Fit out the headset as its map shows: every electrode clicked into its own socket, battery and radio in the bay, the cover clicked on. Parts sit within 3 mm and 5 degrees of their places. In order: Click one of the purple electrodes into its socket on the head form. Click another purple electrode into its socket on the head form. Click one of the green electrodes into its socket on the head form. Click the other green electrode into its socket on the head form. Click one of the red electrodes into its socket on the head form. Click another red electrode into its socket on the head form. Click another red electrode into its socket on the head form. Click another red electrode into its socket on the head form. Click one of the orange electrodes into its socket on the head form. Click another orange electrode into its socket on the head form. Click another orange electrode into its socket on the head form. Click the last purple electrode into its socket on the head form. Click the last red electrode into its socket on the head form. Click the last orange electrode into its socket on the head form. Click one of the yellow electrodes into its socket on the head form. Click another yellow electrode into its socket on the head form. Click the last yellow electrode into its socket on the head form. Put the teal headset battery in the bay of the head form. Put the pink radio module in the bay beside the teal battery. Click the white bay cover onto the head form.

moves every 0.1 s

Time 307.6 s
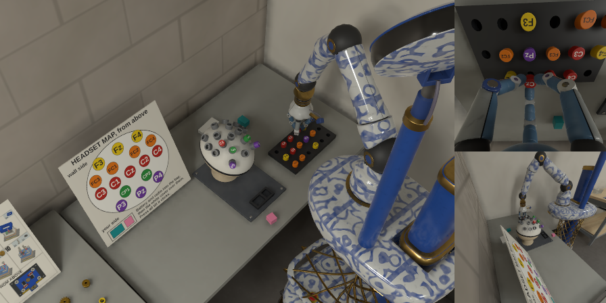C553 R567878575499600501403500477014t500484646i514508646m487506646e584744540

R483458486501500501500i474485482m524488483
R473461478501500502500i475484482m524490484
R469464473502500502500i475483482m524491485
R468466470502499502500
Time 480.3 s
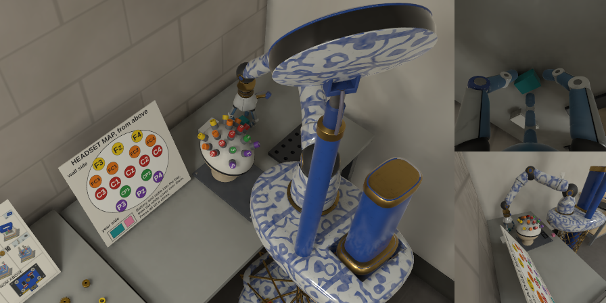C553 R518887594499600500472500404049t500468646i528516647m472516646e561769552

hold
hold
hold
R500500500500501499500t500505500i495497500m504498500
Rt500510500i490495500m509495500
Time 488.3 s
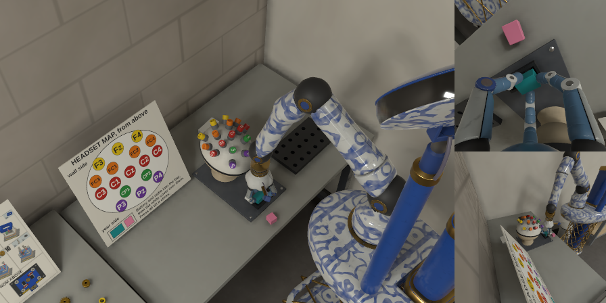C553 R526881500501600501404501528028t500477645i518510645m480511646e556744486

R500505500
R500505500
R500504500
R500505500
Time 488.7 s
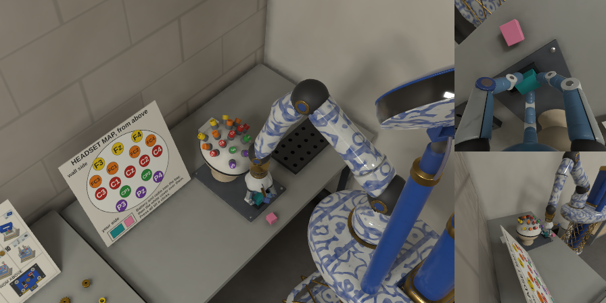C553 R526883500502600501404502528028t500477645i518510645m480511646e554746486

R500505500
R500505500
R500505500
R500505500t499510496i493496497
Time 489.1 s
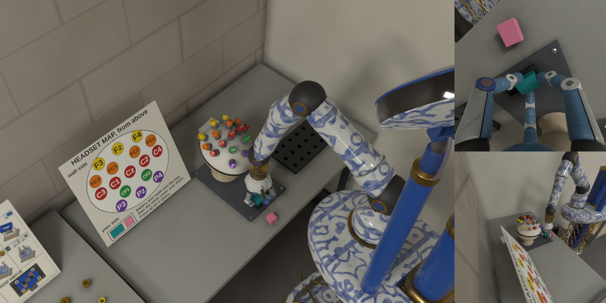C553 R526885500502600500404502528028t500477645i518510645m480511645e553747486

R500505500
R501505500
R501507500t499512495i491495496m512491494
R501500500t499513494i489494495m513490493
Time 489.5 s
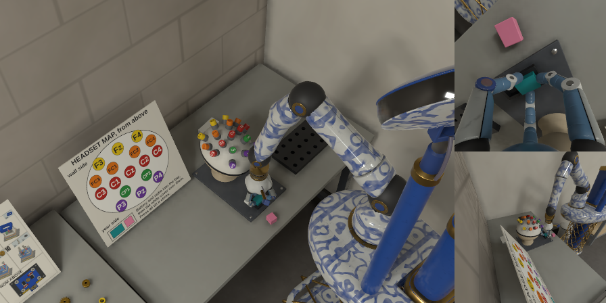C553 R526886500501600501404501528027t500478645i518510645m481511645e552748487

Rt500512495i486493493m515492493
R500500500
hold
hold
hold
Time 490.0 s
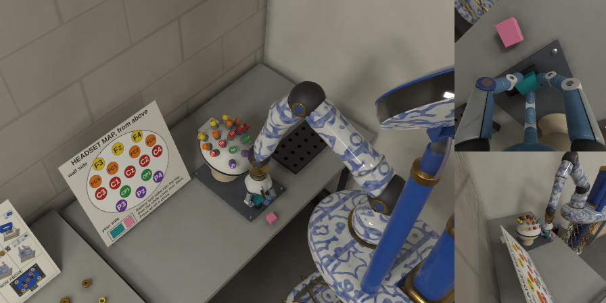C553 R526886500502600501404502528027t500478645i517510645m481512645e552748486

R501500500500501500500t500506498i493496497m507495497
R501500500500502500500t500499500i500499500m500499500
R501500500500501500500i501500500m499500500
R501500500500499500500t500499500i501501500m499501500
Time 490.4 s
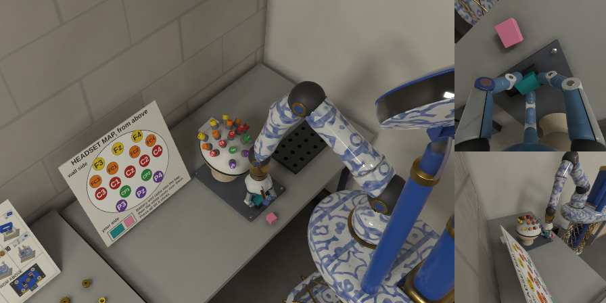C553 R526886500502600501404501529030t500476646i519510645m480513646e552748486

Rt500498500i502501500m498501500
R500500500500501500500t500497500i502502500m498501500
Rt500494500i508505500m493503500
R500499500500499500500t500494501i509505501m492503501
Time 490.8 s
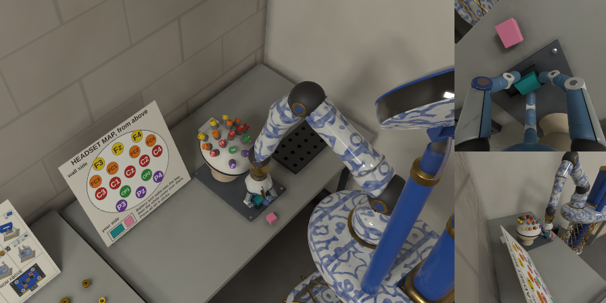C553 R526886500502600501405501530040t500471646i523513645m476515645e552748486

R500493500
R500487499500499500500i503502501m498501501
R503485497500495500500t500499500
R506486493500490500500
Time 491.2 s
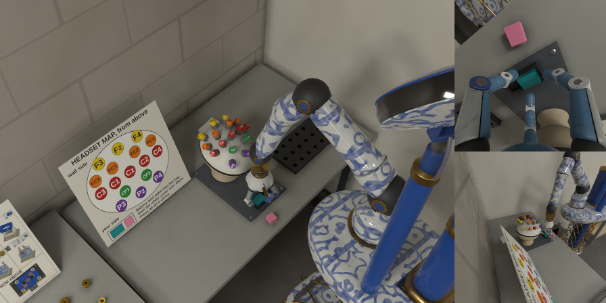C553 R527880499502600501403501524049t500468647i528516646m472516647e555744485

R509489489500486500500
R511492487499483500500
R511494486499482500500
R510495487500482500500
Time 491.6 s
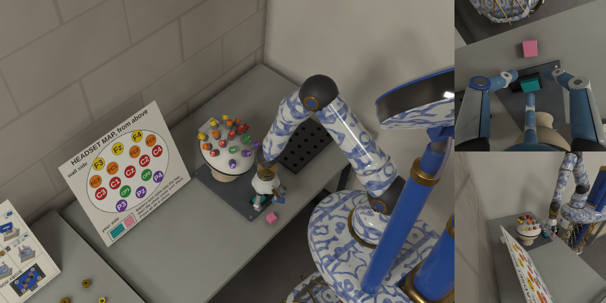C553 R531877493501600501400501498049t500468646i528516646m472516647e558739483

R510496487500482500500
R509497487499482500500
R509497488499482500500
R509498489499482500500
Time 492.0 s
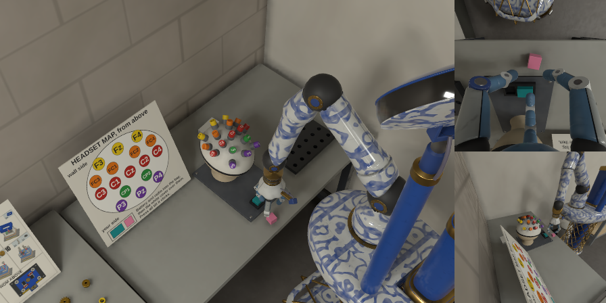C553 R535876488500600501405500470049t500468646i528516646m472516647e560736481

R508499489500482500500
R508501490500482500500
R507505491499484500500
R505508493499487500500
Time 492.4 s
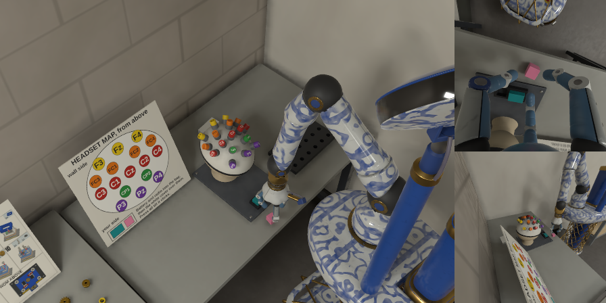C553 R539877484500600500415500447049t500468646i528516646m472516647e560736480

R503511496500492500500
R501510498500496500500
R500506499
R501502501
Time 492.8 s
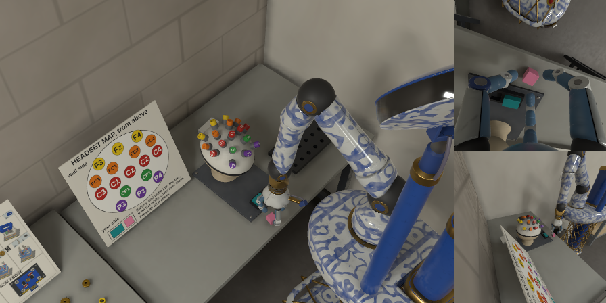C553 R539881483500600500418500442049t500468646i528516646m472516647e556739480

hold
hold
hold
R497502502500501500500
R495504503501503500500
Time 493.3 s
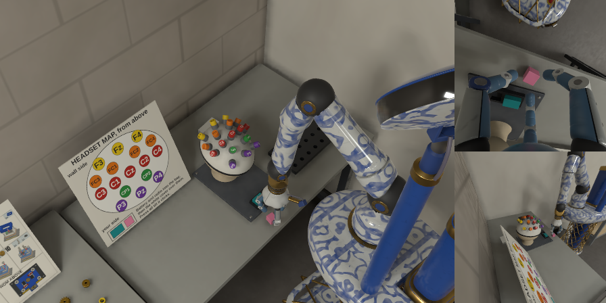C553 R538881483500600500418500443049t500468646i528516646m472516647e556739480

R497508502
R499512501
R500513501500500500500
R500511500
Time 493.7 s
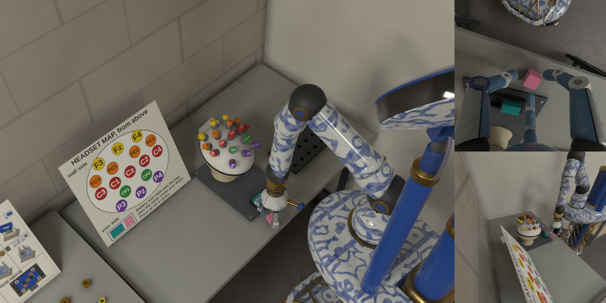C553 R538887484500600500417500444049t500468646i528516646m472516647e551743479

R500506500
hold
hold
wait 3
R499500499
